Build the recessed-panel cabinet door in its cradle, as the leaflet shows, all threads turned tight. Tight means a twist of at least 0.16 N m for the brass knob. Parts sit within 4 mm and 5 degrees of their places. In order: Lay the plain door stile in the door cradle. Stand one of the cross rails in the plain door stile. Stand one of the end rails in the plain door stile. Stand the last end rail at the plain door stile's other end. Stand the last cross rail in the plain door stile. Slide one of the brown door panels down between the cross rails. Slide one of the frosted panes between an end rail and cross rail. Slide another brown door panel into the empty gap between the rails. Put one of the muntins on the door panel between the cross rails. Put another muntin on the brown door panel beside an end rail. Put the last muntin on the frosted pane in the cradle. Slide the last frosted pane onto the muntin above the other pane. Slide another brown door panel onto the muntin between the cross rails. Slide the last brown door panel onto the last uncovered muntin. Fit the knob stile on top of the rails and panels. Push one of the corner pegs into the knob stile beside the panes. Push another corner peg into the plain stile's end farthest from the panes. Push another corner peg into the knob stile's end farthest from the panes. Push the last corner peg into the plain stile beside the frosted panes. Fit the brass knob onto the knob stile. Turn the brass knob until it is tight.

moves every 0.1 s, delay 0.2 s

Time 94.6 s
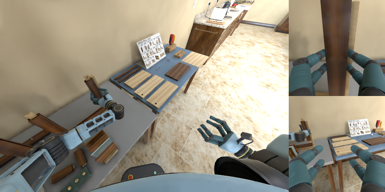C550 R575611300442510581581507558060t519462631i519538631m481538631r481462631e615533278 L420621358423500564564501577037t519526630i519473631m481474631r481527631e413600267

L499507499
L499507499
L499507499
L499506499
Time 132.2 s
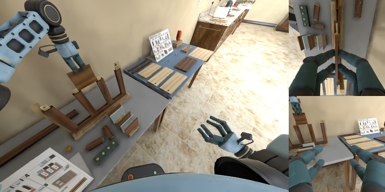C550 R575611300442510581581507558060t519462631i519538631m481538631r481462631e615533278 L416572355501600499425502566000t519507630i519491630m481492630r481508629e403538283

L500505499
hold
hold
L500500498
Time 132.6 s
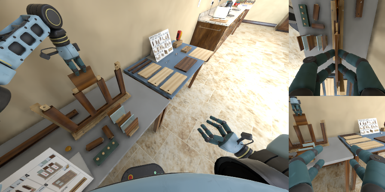C550 R575611300442510581581507558060t519462631i519538631m481538631r481462631e615533278 L416575355502600499425502566000t519507630i519491630m481492630r481508629e403540283

hold
hold
L499504498t500478487i500534475m500533477r500472482
L499509499t500481490i500530480m500528482r500477486
L499517499t500484492i500526484m500524485r500481489
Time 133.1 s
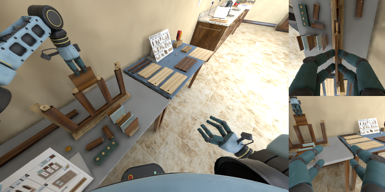C550 R575611300442510581581507558060t519462631i519538631m481538631r481462631e615533278 L416575355502600499425502566000t519507630i519491630m481492630r481508629e403540283

L499523499t500486493i500523486m500521488r500483491
L500530498501500501500t500487494i500521488m500519489r500485493
L500533498502500502500t500488495i500520489m500518491r500487494e492512496
L500534497504500505500t500489495i500519490m500517491
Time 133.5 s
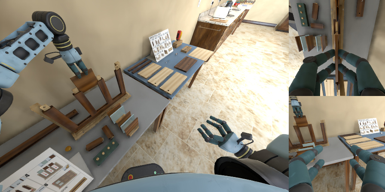C550 R575611300442510581581507558060t519462631i519538631m481538631r481462631e615533278 L416580356502600499425502566000t519507630i519491630m481492630r481508629e402542283

L501534497507500508500i500518490m500516492r500488494
L501534497510500511500i500517491m500515493r500488495
L502534496513500514500t500490495r500489495
L503534496514500516500m500514493
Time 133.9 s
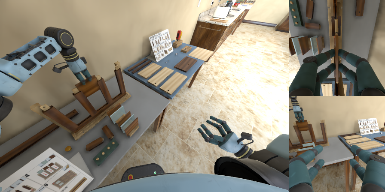C550 R575611300442510581581507558060t519462631i519538631m481538631r481462631e615533278 L416592355496600502425496566001t519508631i519491630m481492630r481509629e398547280

L503534496514500516500i500516492
L503535497512500513500i500515493m500512494
L502537497510500510500t500489495i500514493r500487494
L501538497506500507500m500511495
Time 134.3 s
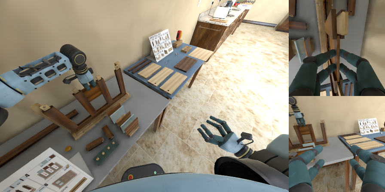C550 R575611300442510581581507558060t519462631i519538631m481538631r481462631e615533278 L417603355479596517428472564001t519509631i519492630m481493630r481510630e394551277

L500539498i500513494e503512502
L500540499
L499540499
L500536499501501500500
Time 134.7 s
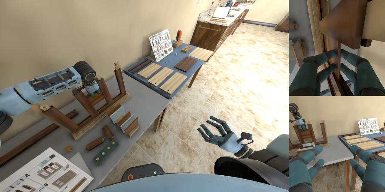C550 R575611300442510581581507558060t519462631i519538631m481538631r481462631e615533278 L417616355469592525431460561001t519510631i519492629m481493629r481511631e393556276

L499530499
L499523498
L499517498i500512495m500510496r500485493
L499512499
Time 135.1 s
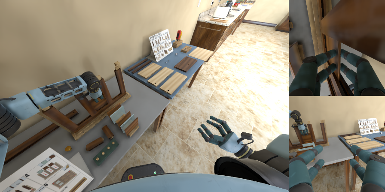C550 R575611300442510581581507558060t519462631i519538631m481538631r481462631e615533278 L417629355469592526432460561001t519510631i519492629m481493629r481511631e395560277

L499509499
L499507499
hold
L500503499
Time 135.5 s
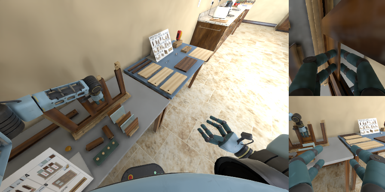C550 R575611300442510581581507558060t519462631i519538631m481538631r481462631e615533278 L417634355470592526432460561001t519510631i519492629m481493630r481511631e395563277

L500502500
hold
hold
L499500500
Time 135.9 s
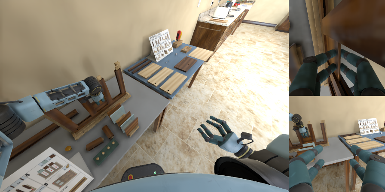C550 R575611300442509581581507558060t519462631i519538631m481538631r481462631e615533279 L417635355469592526432460561001t519510631i519492629m481493629r481511631e395563278

Lt500487495i500511496m500509497r500484492
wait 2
Lt500493497i500507498m500506498r500490496
Lt500499499i500501499m500501499r500498499
Lt500502500i500499500m500498500r500502500
Lt500504500i500496500m500496500r500504500
Lt500509499i500491500m500491500r500507499
Lt500517499i500481501m500483501r500516500
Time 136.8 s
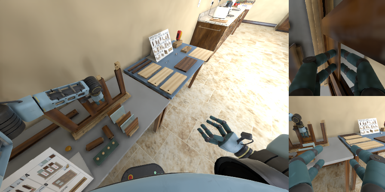C550 R575611300442509581581507558060t519462631i519538631m481538631r481462631e615533279 L417635355469592526432460561004t519511632i519491630m481492630r481513631e395563278

L500499498t500512499i500486501m500486501r500511500
Lt500506500i500492501r500506501
Lr500501500
Li500499500
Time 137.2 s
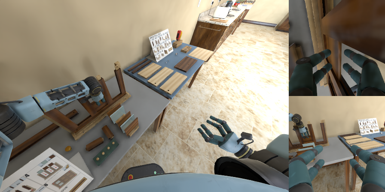C550 R575611300442510581581507558060t519462631i519538631m481538631r481462631e615533278 L417635355469592526432460561032t519525631i519477631m481478631r481525631e395563277

hold
L500497499
L501493498
L503486496
L508480491
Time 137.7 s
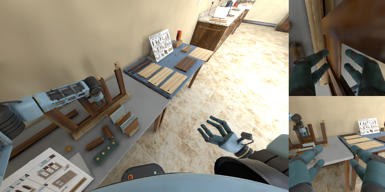C550 R575611300442510581581507558060t519462631i519538631m481538631r481462631e615533278 L417634355469591526432460561035t519526631i519474631m481475631r481525631e395563277

L517475484
L527474477499499499500
L538477472497499496500
L546485471493499493500
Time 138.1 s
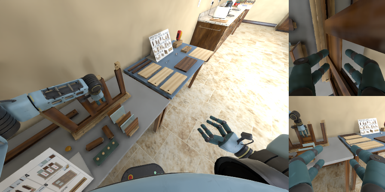C550 R575611300442510581581507558060t519462631i519538631m481538631r481462631e615533278 L421628351469591527432460561035t519526631i519474631m481475631r481525631e394561276

L551494474489499488500
L551504479486499484500
L547514485484499481500
L540520489485499481500
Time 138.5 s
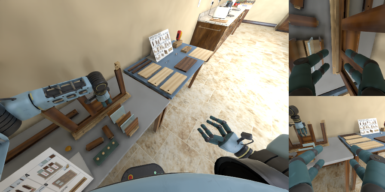C550 R575611300442509581581507558060t519462631i519538631m481538631r481462631e615533279 L436623343478596519428471563035t519526631i519474631m481475631r481525631e395560278

L530522493488500485500e515512509
L519521495492500489500
L510518497
L504513498
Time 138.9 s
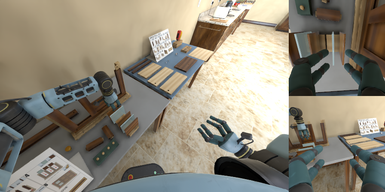C550 R575611300442510581581507558060t519462631i519538631m481538631r481462631e615533278 L450630339497600503424496565035t519526631i519474631m481475631r481525631e400564281

hold
L499503499500500500500
L499500499
hold
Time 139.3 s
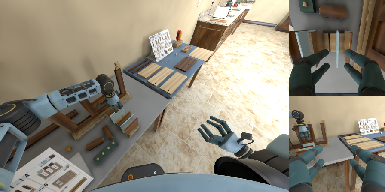C550 R575611300442510581581507558060t519462631i519538631m481538631r481462631e615533278 L452634339500600500424500565035t519526631i519474631m481475631r481525631e402566282

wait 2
L499502499t500496499i500503500m500503500r500497500
L499506499t500494499i500504500m500504500r500495500
L498511499t500495500i500504500m500504500
L498515499t500496500i500504500m500504500r500495500
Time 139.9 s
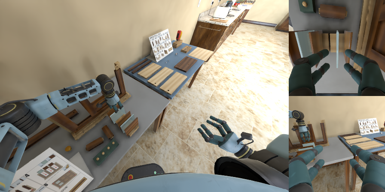C550 R575611300442509581581507558060t519462631i519538631m481538631r481462631e615533278 L452634339500600500424500565032t519524631i519475631m481476631r481524631e402566282

L498519499t500496500i500504500m500504500r500495500
L498521498500499500500t500495500i500504500m500504500r500495500
L499519499t500496500i500504500m500504500r500495500
L499515499t500496500i500504500m500504500r500495500
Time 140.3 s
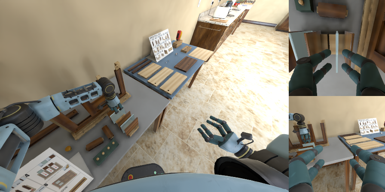C550 R575611300442510581581507558060t519462631i519538631m481538631r481462631e615533278 L451640339500600500424500565022t519518631i519480631m481481631r481519631e403568282

L499511499500500500500t500495500i500504500m500504500r500495500
L499507499i500504500m500504500r500495500
L499504499t500496500i500504500m500504500r500495500
Lt500495500i500504500m500504500r500495500
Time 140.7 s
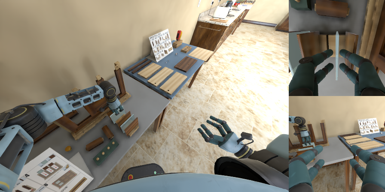C550 R575611300442510581581507558060t519462631i519538631m481538631r481462631e615533278 L451645339500600500424500565012t519513631i519485631m481485631r481513631e404571281

Li500504500m500504500r500495500
Lt500495500i500499500m500499500r500495500
L499499499t500496498i500507497m500507497r500493497
L499497499t500486492i500523488m500523488r500478487
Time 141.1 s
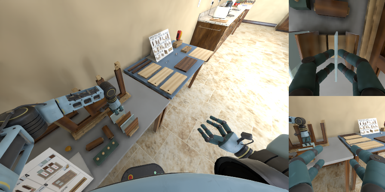C550 R575611300442509581581507558060t519462631i519538631m481538631r481462631e615533278 L451646339500600500424500565004t519508631i519488631m481488631r481508631e404571282

L499493499t500479486i500536476m500536476r500467476
L500487499t500477484i500537473m500538472r500465472
L500477498m500537473
L499467499i500536474
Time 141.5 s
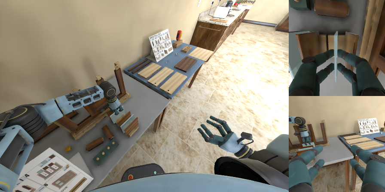C550 R575611300442510581581507558060t519462631i519538631m481538631r481462631e615533278 L451645339500600500424500565000t519506630i519490630m481490630r481506630e404571281

L499454499t500478486
L499445499e493475502
L499441499
L500444498
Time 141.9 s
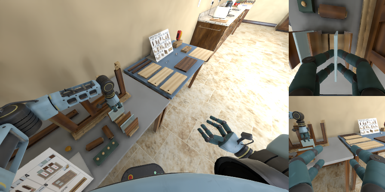C550 R575611300442509581581507558060t519462631i519538631m481538631r481462631e615533278 L451633339500600500424500565000t519506629i519490630m481490630r481506630e402567281

L500455498
L500467499
L499481499
hold
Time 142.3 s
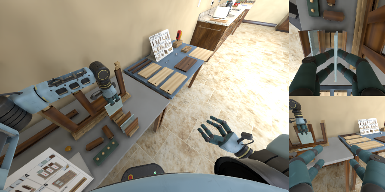C550 R575610300442509581581507558060t519462631i519538631m481538631r481462631e615533278 L451616339500600500424500565000t519506629i519490630m481490630r481506630e400559282

hold
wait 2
L497497498
L489488498e494492496
L473470497e485478490
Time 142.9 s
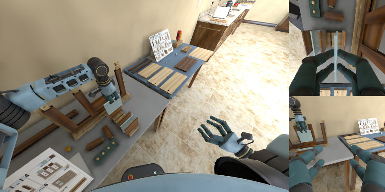C550 R575610300442510581581507558060t519462631i519538631m481538631r481462631e615533278 L451613339500600500424500565000t519506629i519490630m481490630r481506630e400558282

L455448493e476465480
L440428485500499500500e469456470
L434415474500498500500e466450458
L435409462499498500500e468449450
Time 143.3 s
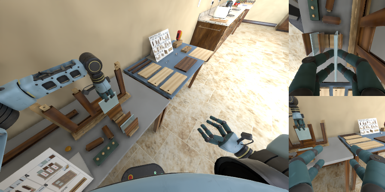C550 R575611300442509581581507558060t519462631i519538631m481538631r481462631e615533278 L444605338500600500424500565000t519506629i519490630m481490630r481506630e395552278

L442413453e473456448
L453422449499500499500e479466449
L464436450499501499500t500479487m500537472e484476455
L474452457499502500500e489484464
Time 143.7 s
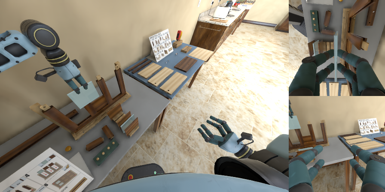C550 R575611300442509581581507558060t519462631i519538631m481538631r481462631e616533278 L423576328500600500422500563000t519506629i519490630m481490630r481506630e384536263

L484469469e494490476
L492484482
hold
L499497497499500500500
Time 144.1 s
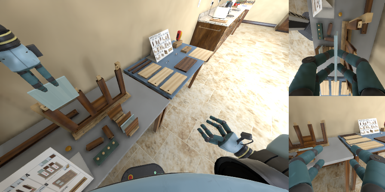C550 R575611300442509581581507558060t519462631i519538631m481538631r481462631e616533279 L413558314501600500424500564000t519506629i519490630m481490630r481506630e380529249

hold
hold
L496499502
L491499507
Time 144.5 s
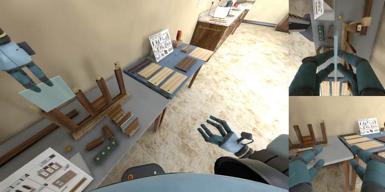C550 R575610300442510581581507558060t519462631i519538631m481538631r481462631e615533279 L412556312501600499424501565000t519506629i519490630m481490630r481506630e379529248

L483500515
L477502520
L473505523
L472509523
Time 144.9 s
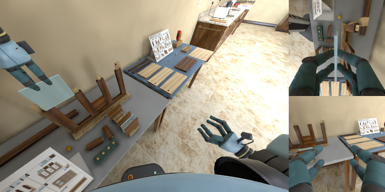C550 R575610300442510581581507558060t519462631i519538631m481538631r481462631e615533279 L409556314501600499424501565000t519506629i519490630m481490630r481506630e380529249

L477512519
L483513513
L490511507
L495508503
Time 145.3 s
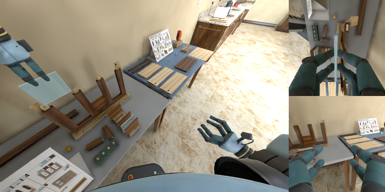C550 R575610300442510581581507558060t519462631i519538631m481538631r481462631e616533279 L400559322501600499424502565000t519506629i519490630m481490630r481506630e381529253

L498504501
hold
hold
Lt499480488r500465471
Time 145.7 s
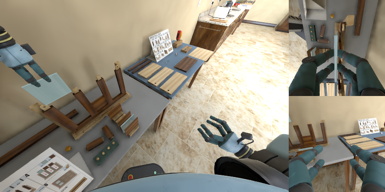C550 R575610300442510581581507558060t519462631i519538631m481538631r481462631e616533279 L397563324501600499424502565000t519506629i519490630m481490630r481506630e381531253

hold
L500499498
L499499499
L497499500
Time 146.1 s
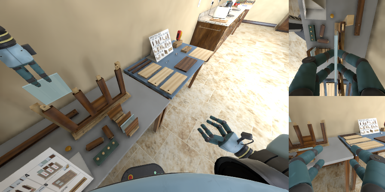C550 R575610300442510581581507558060t519462631i519538631m481538631r481462631e615533279 L397563324501600499424501565000t518506629i519490630m481490630r481506630e381531253

L496500502500501499500
L495500503
L495500503
L494500503e502496503
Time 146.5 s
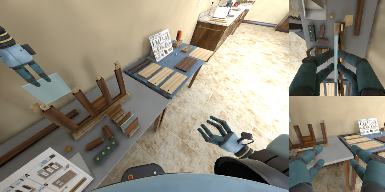C550 R575610300442510581581507558060t519462631i519538631m481538631r481462631e615533279 L396563325501600499424502565000t518506629i519490630m481490630r481506630e381531254

L494500503
L494500503500500499500
L495500503
L495499503
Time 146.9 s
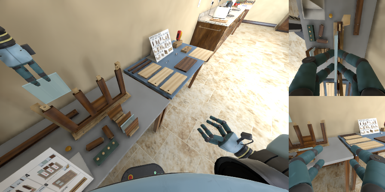C550 R575611300442509581581507558060t519462631i519538631m481538631r481462631e616533278 L394564327502600499424502565000t518506629i519490630m481490630r481506630e381530254

L496500503
L497502501
L499505500t500480489m500537471
L500506499
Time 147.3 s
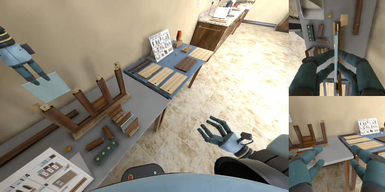C550 R575611300442510581581507558060t519462631i519538631m481538631r481462631e616533278 L393564328503600499424503565000t518506629i519490630m481490630r481506630e382530255

L500506498
L500506498
L500506499
L500506499
